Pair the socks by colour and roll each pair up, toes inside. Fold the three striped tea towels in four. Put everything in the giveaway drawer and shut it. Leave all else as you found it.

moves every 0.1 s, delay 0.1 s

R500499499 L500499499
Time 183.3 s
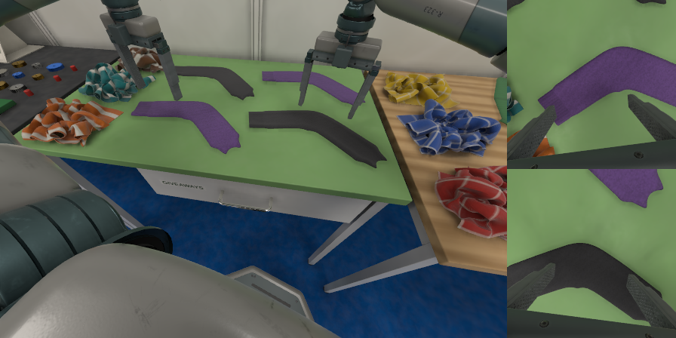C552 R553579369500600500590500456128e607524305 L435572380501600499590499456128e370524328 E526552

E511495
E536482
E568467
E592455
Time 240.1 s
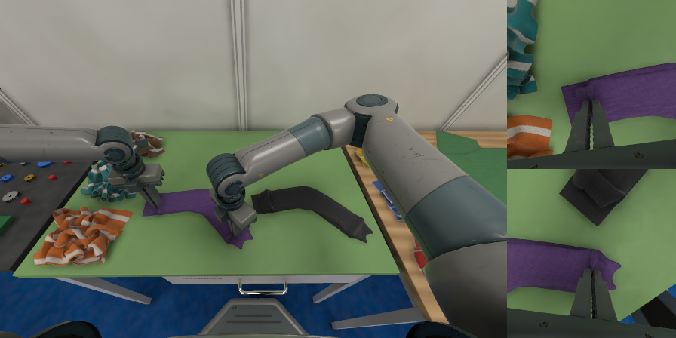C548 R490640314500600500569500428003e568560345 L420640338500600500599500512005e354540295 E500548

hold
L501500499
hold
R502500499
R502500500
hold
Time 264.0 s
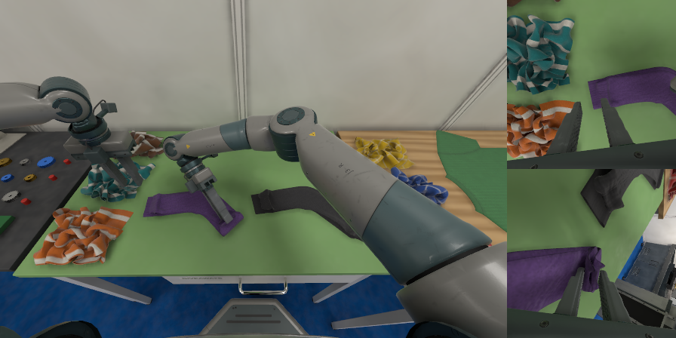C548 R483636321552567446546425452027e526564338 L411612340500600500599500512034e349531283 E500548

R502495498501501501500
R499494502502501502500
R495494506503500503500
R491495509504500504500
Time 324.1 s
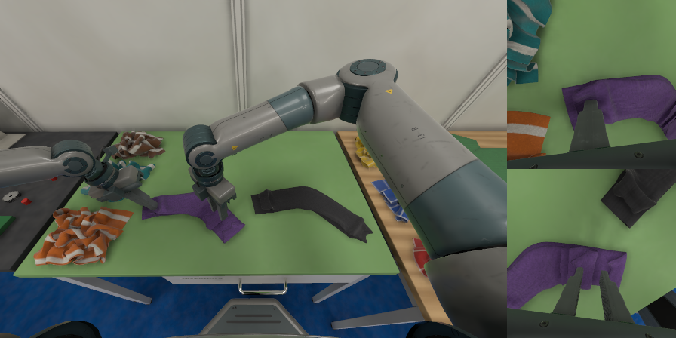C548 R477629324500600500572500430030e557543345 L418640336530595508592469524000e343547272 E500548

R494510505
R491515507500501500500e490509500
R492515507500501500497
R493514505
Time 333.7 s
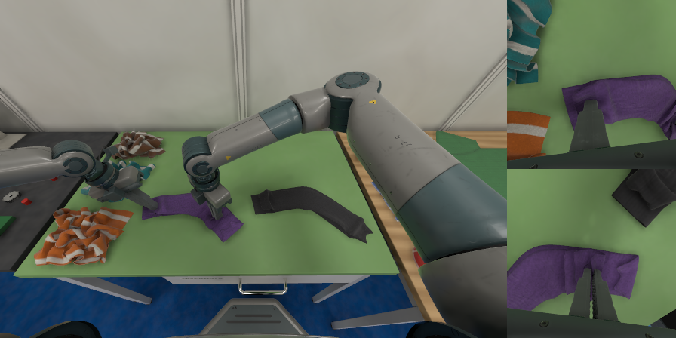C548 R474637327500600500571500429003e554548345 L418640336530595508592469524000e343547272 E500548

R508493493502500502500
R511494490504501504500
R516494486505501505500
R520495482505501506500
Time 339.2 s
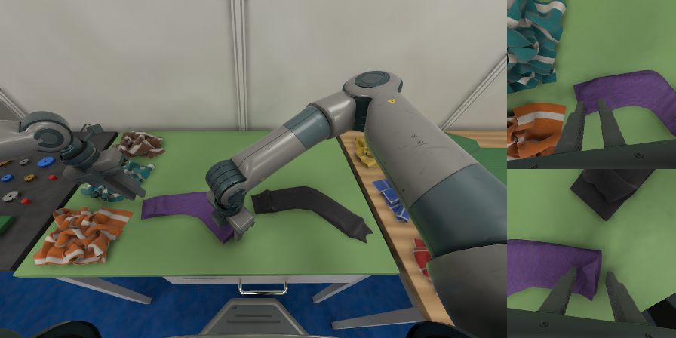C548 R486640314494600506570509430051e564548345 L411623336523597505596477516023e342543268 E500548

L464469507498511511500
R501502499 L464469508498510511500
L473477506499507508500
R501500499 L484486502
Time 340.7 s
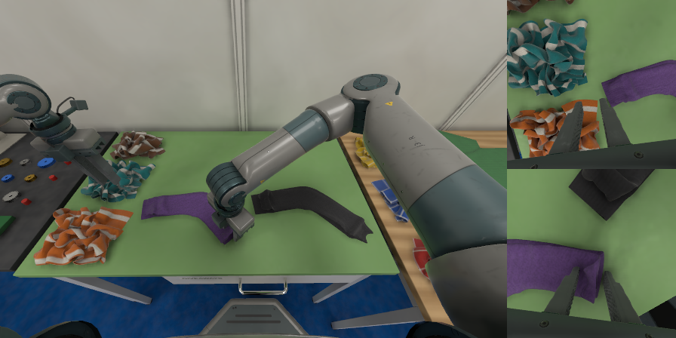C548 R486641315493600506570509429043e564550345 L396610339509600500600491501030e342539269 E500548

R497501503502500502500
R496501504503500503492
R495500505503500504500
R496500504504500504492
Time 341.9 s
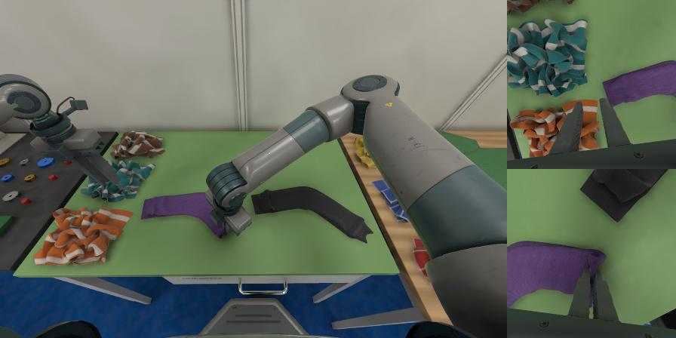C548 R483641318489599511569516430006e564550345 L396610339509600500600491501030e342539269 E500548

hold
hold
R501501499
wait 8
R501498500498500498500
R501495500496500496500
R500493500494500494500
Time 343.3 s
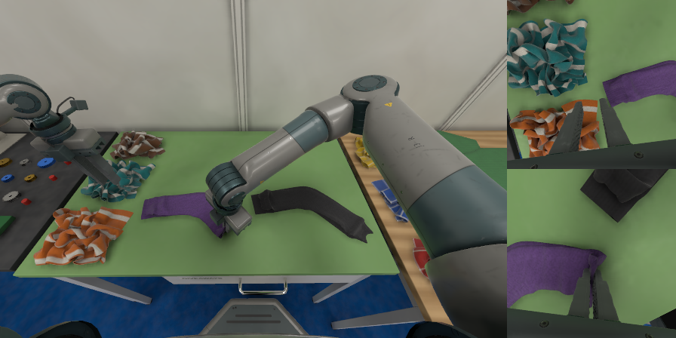C548 R483641318491599510570513429006e563550345 L396610339509600500600491501030e342539269 E500548

R499492500494499494500
R499492500493499494500
R499492500493499493500
R499492501491500492500
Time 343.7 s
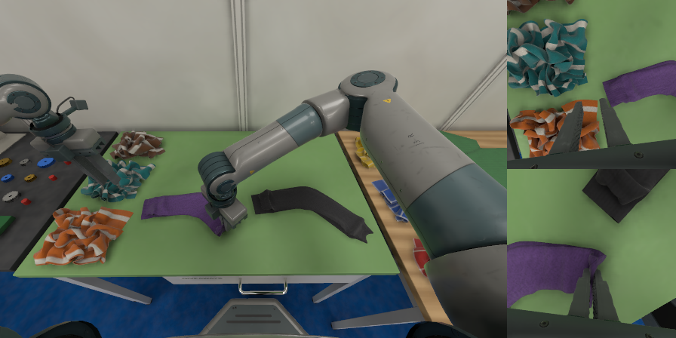C548 R482638318498600502571503429006e561548345 L396610339509600500600491501030e342539269 E500548

R498492501490500490500
R498491502488500488500
R497490502488500487500
R497490503487500487500
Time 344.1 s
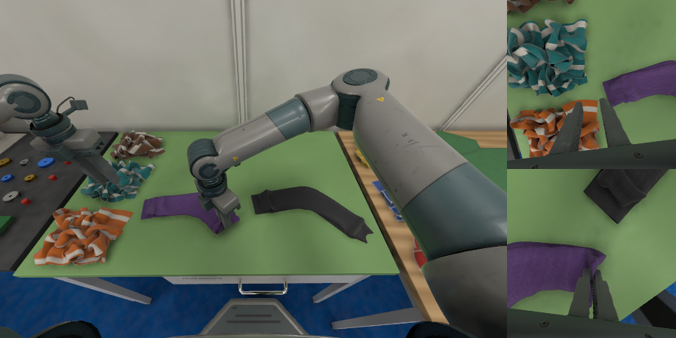C548 R482636319510599490570486430006e555547345 L396610339509600500600491501030e342539269 E500548

R496491503487500488500
R496492504487500488500
R496493503488500488500
R496495503488500488500
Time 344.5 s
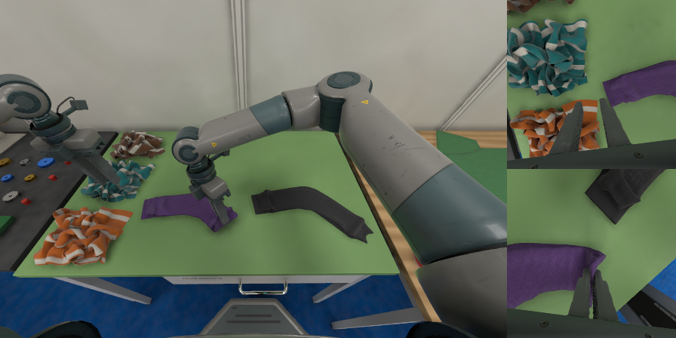C548 R480633321523594476567467433006e547549344 L396610339509600500600491501030e342539269 E500548

R496497503489500489500
R496499503489500490500
R496500504490500490500
R496502504490500490500
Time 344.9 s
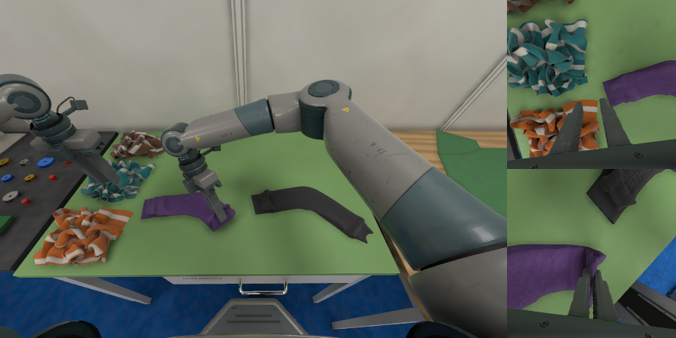C548 R479633322534587465561451438006e538553342 L396610339509600500600491501030e342539269 E500548

R496503504490500490500
R496504504490500490500
R496505504490500490500
R496507504490499490500
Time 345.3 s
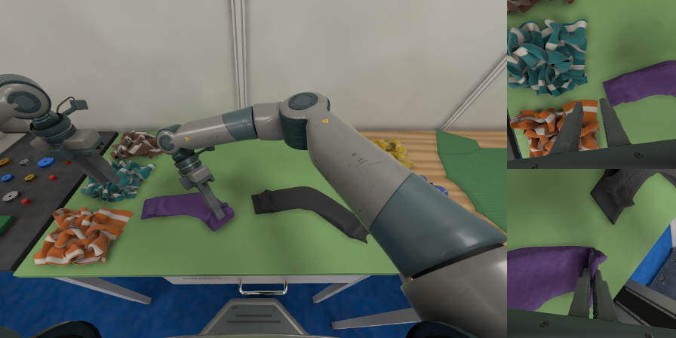C548 R477634324543578455555438445006e529558339 L396610339509600500600491501030e342539269 E500548

R497508504491499490500
R498506502494499493500
R500503500497500496500
R501500499
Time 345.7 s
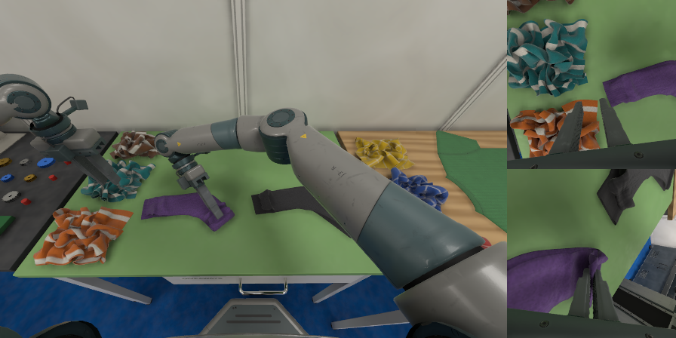C548 R476637325550570449550429450006e520564335 L396610339509600500600491501030e343539269 E500548

hold
hold
hold
R502498497499500500510
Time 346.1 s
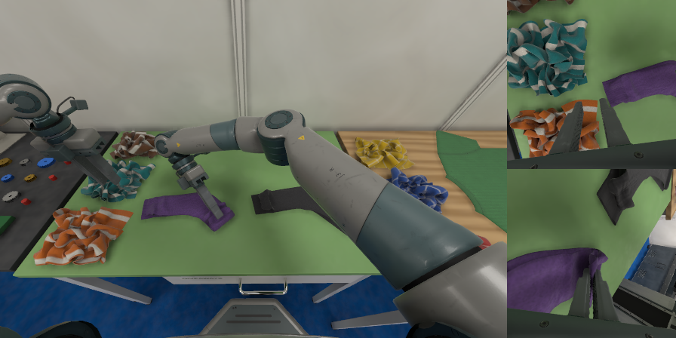C548 R476637325550570449549428450006e520564335 L396610339509600500600491501030e342539269 E500548

R504497495499500500513
R505496495
R505496496500500500507
R504496497
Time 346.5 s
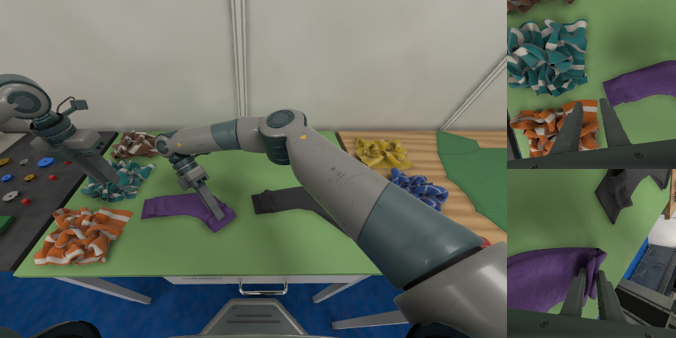C548 R477636324550569449549428451026e521564335 L396610339509600500600491501030e342539269 E500548

R502495498
R500495500501500500500
R497495503502500501500
R494495506502500502500
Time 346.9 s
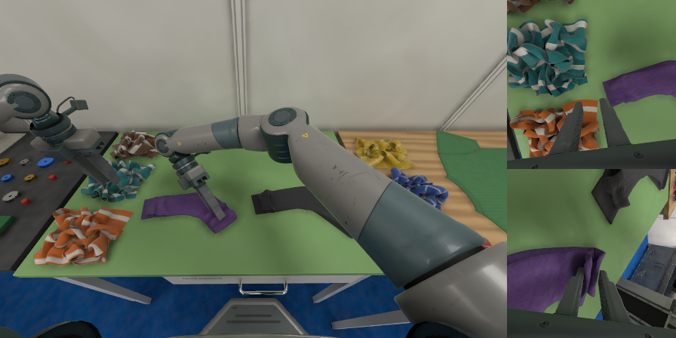C548 R477635324550570449549428450026e522563336 L396610339509600500600491501030e342539269 E500548

R491495509503500503500
R490495511503500503500
R489495511503500503500
R490495509503500503500
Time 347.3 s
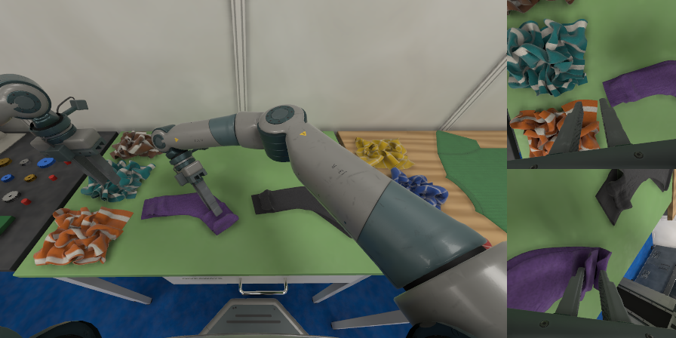C548 R473633327548573451551431448026e519561335 L396610339509600500600491501030e342539269 E500548

R492494507503500503505
R495495505506500506500
R497495504510500509508
R499495503513500512500
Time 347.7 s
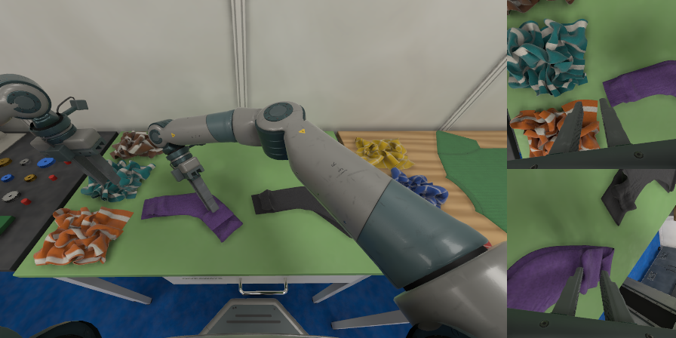C548 R471632330544578456555437445035e521558336 L396610339509600500600491501030e343539269 E500548

R500494501514500514505
R500493500514500514500
R501492498513500514505e533475511 Le500500500
R502492497513500514500
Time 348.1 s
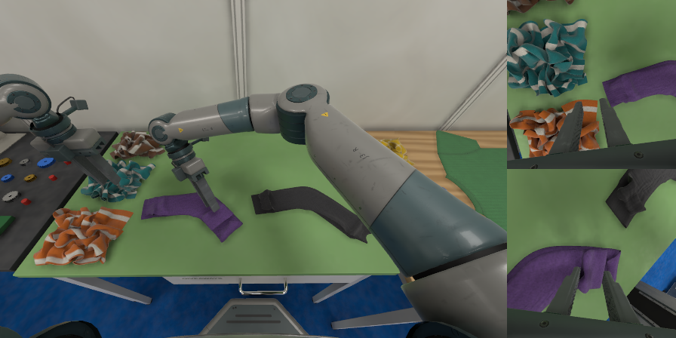C548 R471630330532590469563456436045e532550340 L396610339509600500600491501030e342539269 E500548

R503491496513500514505
R505490494513500514500
R506490493513500513500
R505492494509500510500
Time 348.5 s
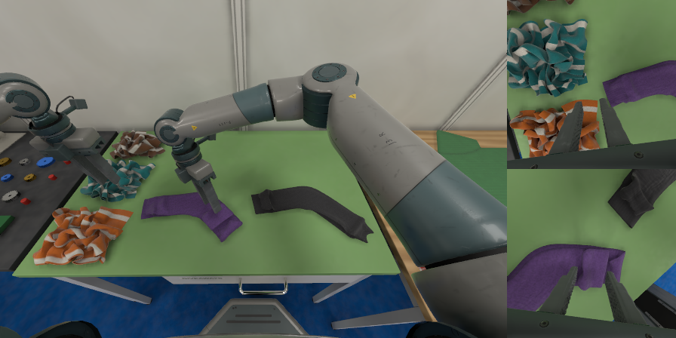C548 R471628329519596481568473432050e540544342 L396610339509600500600491501030e342539269 E500548

hold
hold
R501499499
hold
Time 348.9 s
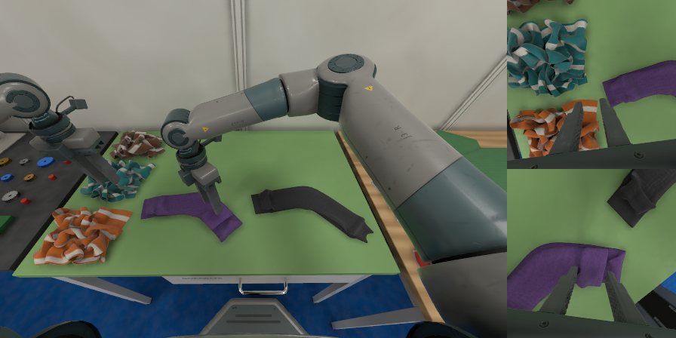C548 R472626328512598487570482431050e546540343 L396610339509600500600491501030e342539269 E500548

hold
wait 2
R507502493503500502497
R513505487505500504496
R519507482507500506500
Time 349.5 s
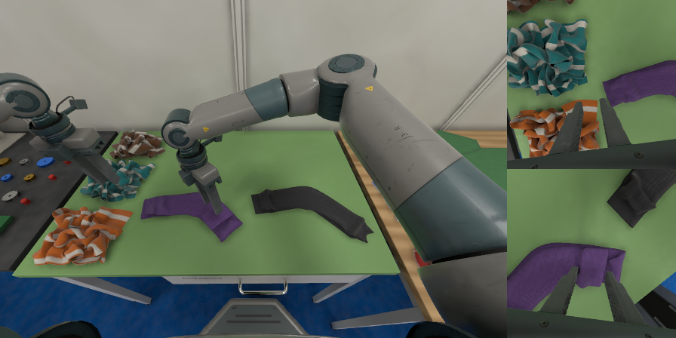C548 R473627328512599488570483430046e549540344 L396610339509600500600491501030e343539269 E500548

R521507479508500507500
R521508479508500508500
R520508478508500508496
R521508479507500507500
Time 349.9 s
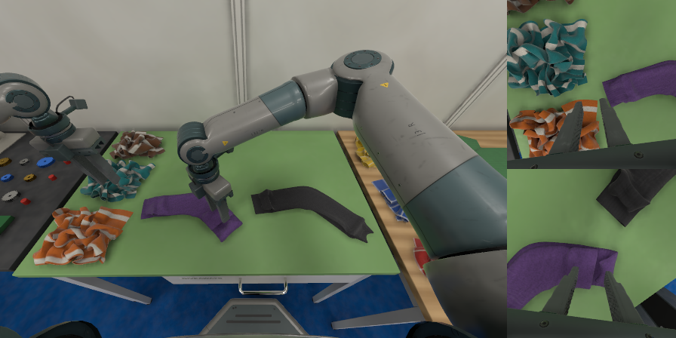C548 R479630322504600497571495429042e556539344 L396610339509600500600491501030e342539269 E500548

R520507479507500507500
R515505485
hold
R504500496
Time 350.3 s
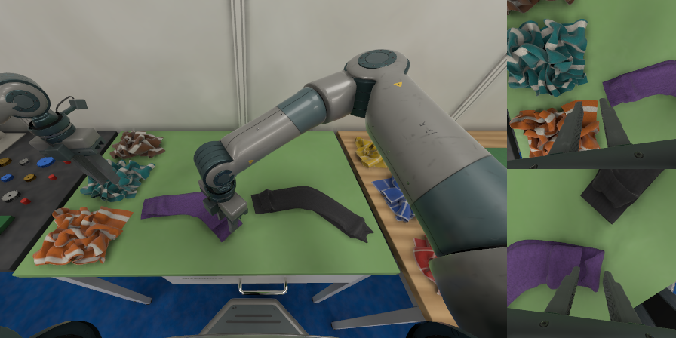C548 R484632316497600504571505429042e561539345 L396610339509600500600491501030e342539269 E500548

hold
hold
hold
R501504499
R500508499
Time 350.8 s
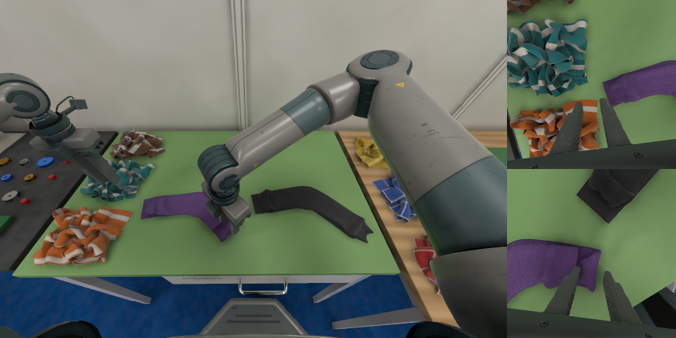C548 R485632316497600504571505429042e562539345 L396610339509600500600491501030e342539269 E500548

R500511499500500501500
R500512499
R501511499
R501510499
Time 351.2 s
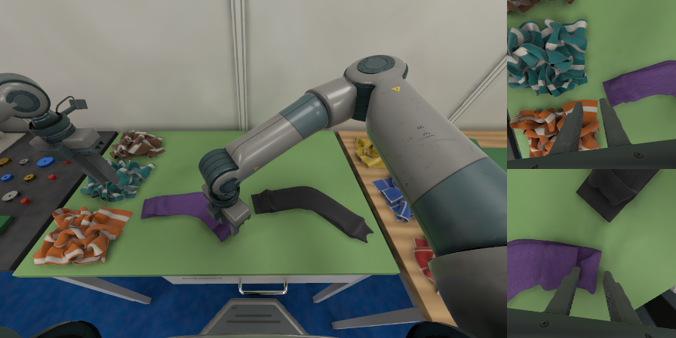C548 R485636316496600504571506429042e562542345 L396610339509600500600491501030e342539269 E500548

R501508499
R500507499
R501506499
R501506499
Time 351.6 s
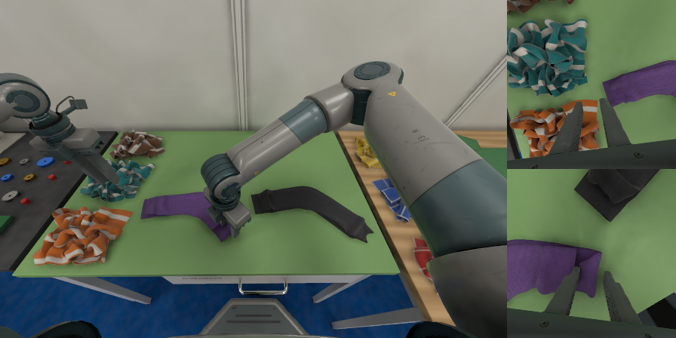C548 R485638316496600504571506429042e561544345 L396610339509600500600491501030e342539269 E500548

R501505499
R501504499
hold
hold
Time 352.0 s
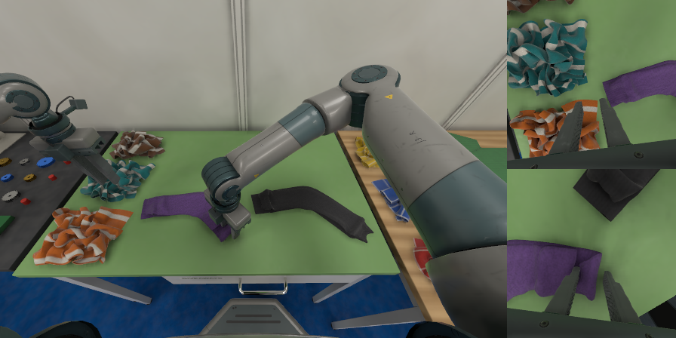C548 R485640316496600504571506429042e561546345 L396610339509600500600491501030e342539269 E500548

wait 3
R501500499
R501501499
hold
R500501499
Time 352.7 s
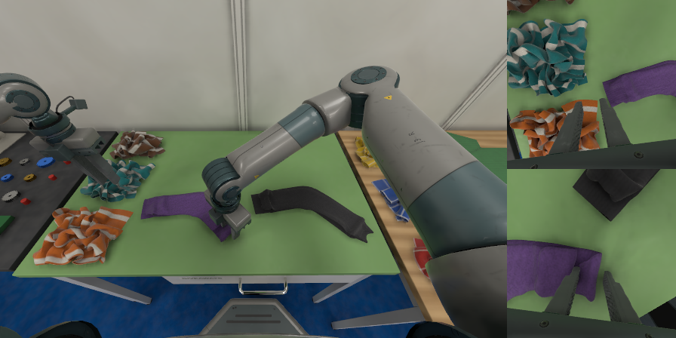C548 R485641316496600504571506429042e561546345 L396610339509600500600491501030e342539269 E500548

R500501500500501501491
R498501501501501501500
R497501503502500502492
R496501504502500502500
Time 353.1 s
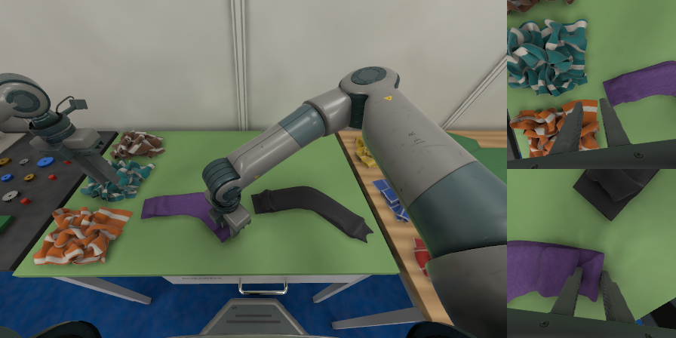C548 R484641316495600505570507429025e561546345 L396610339509600500600491501030e342539269 E500548

R496501504503500504490
R496501504505500505500
R497500504505500505492
R496500504504500504492
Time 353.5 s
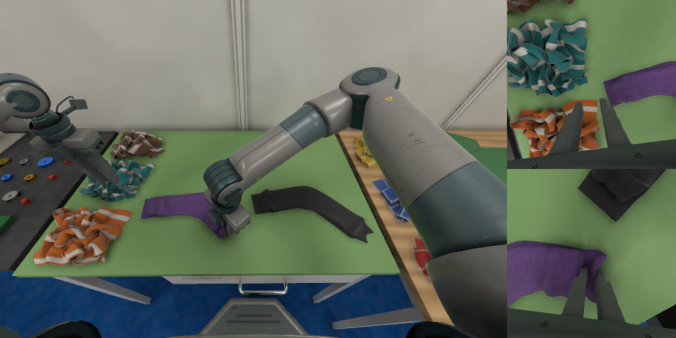C548 R483641318491599510570513429006e562547345 L396610339509600500600491501030e342539269 E500548

R496500503
hold
R499500501
hold
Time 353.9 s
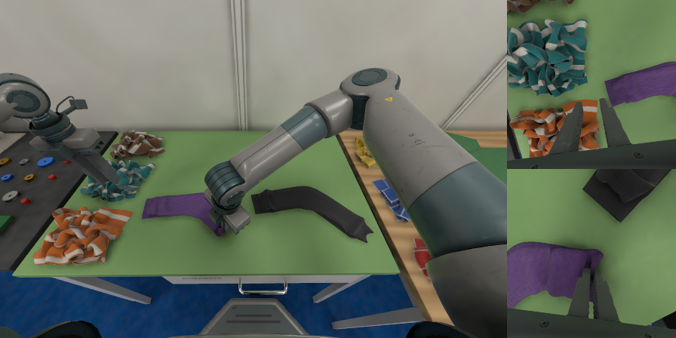C548 R482641319489599511569516430006e562547345 L396610339509600500600491501030e342539269 E500548

hold
R500501499
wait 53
R501498499498500498500
R501494499496500496500
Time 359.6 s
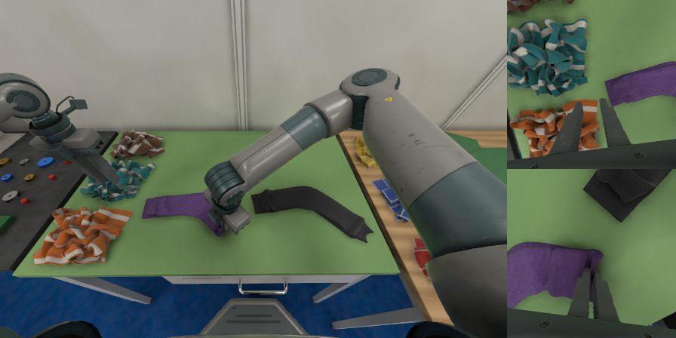C548 R482641319489599511569515430006e562547345 L396610339509600500600491501030e342539269 E500548

R501491500494500494500
R500490500493499494500
R500490500493499494500
R500491500493499493500
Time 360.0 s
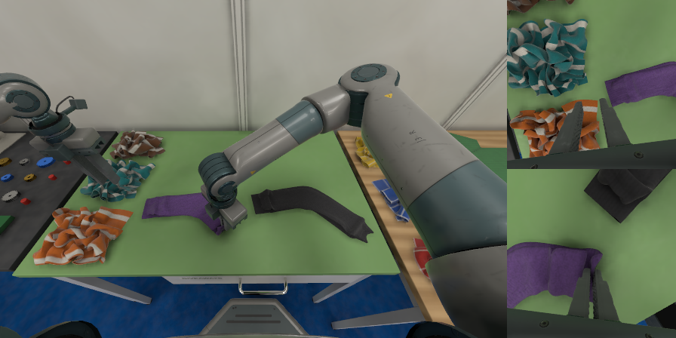C548 R482638319496600504570506429006e560544345 L396610339509600500600491501030e342539269 E500548

R500492500492500492500
R499492501491500491500
R498493501489500490500
R498493502489500489500
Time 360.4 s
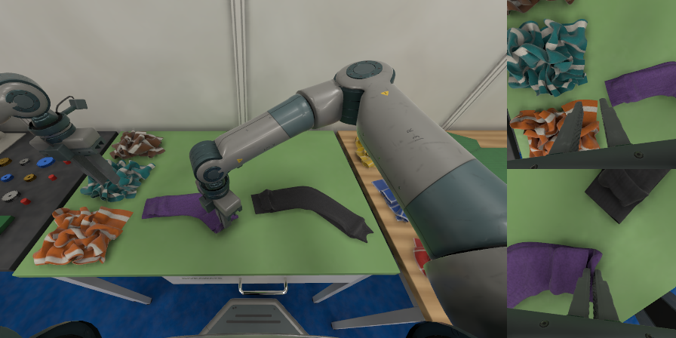C548 R481636319505600494570492429006e556544345 L396610339509600500600491501030e342539269 E500548

R497493502489500489500
R496493503489500489500
R496494503489500489500
R496495503489500489500
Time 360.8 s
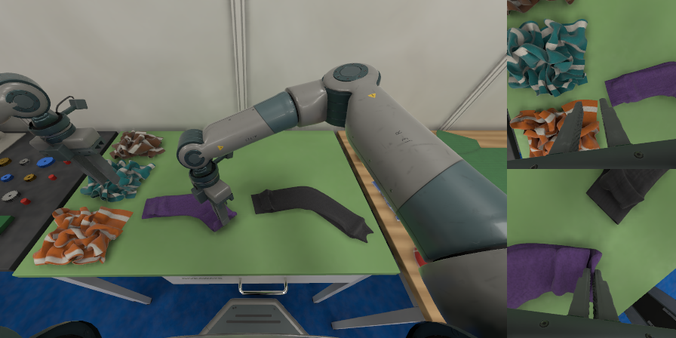C548 R480634320518597482568475432006e549545344 L396610339509600500600491501030e342539269 E500548

R497497503490500490500
R497498504491500491500
R497499504491500491500
R496500504491500491500
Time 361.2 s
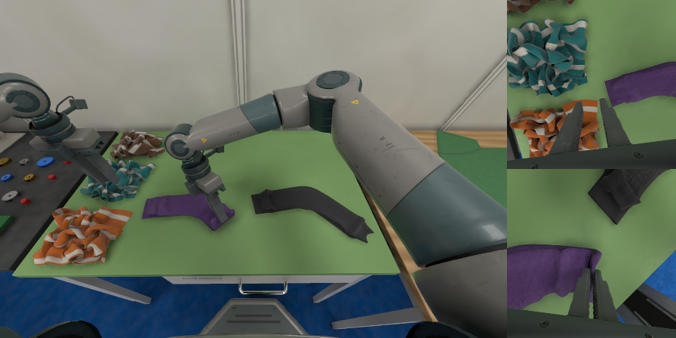C548 R479633322528592471565460435006e542548343 L396610339509600500600491501030e342539269 E500548

R496501503491500491500
R496502503492500492500
R496502503492500492500
R497503504492500492500
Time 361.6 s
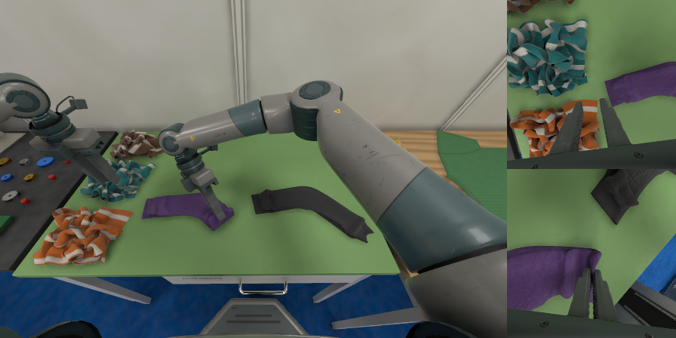C548 R477634323537585463560448440006e534553341 L396610339509600500600491501030e342539269 E500548

R497504503491500491500
R497505503492500492500
R497503502494500494500
hold
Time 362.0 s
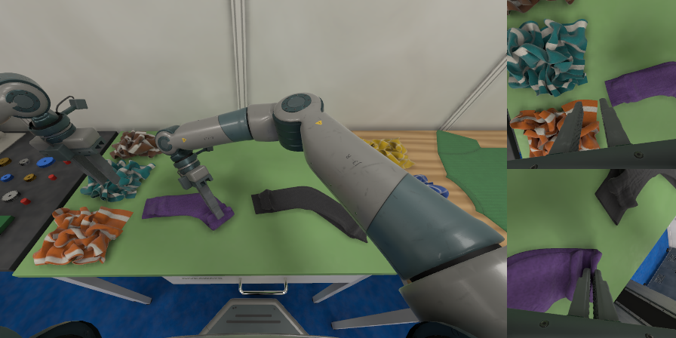C548 R476636325544578455555437445006e526558338 L396610339509600500600491501030e343539269 E500548

hold
hold
hold
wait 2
R500499500504500504504
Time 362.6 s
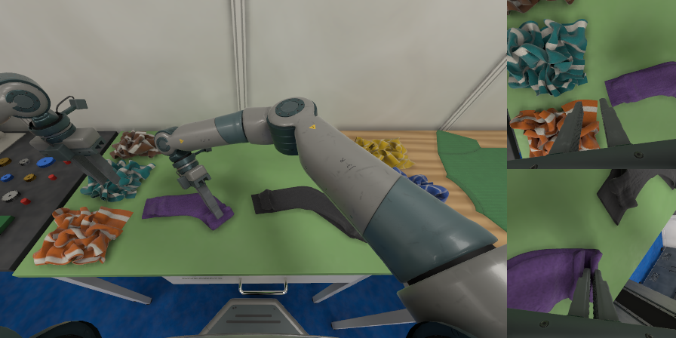C548 R476636325545577454554436446006e525559338 L396610339509600500600491501030e343539269 E500548

R500499501507500507508
R499498502510500510500e519481507
R498498503512500511504 Le501497502
R497498503512500512500
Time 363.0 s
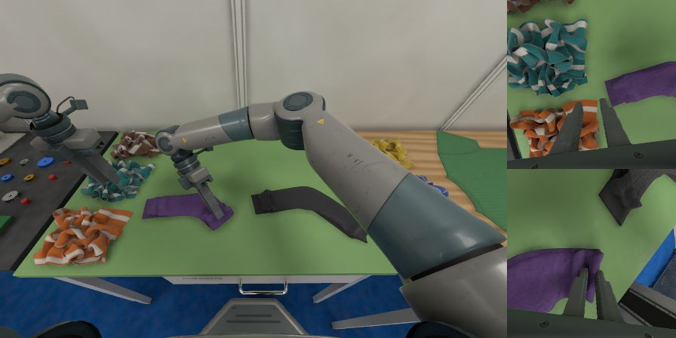C548 R475637326538584462559446440018e530555340 L396611339509600500600491501030e343539269 E500548

R497500502512500512507
R497499504513500513500
R497500504514500514506
R496500504515500515500e525482505
